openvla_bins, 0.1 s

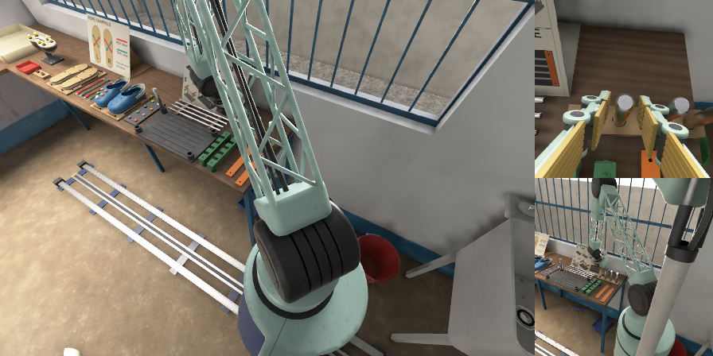R -97 -289 1083, 33 13 93, 81 47 -35, 40. Base. Camera 843, 0 -58 -81

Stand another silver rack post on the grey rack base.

128 128 128 128 128 128 58 128 128 128
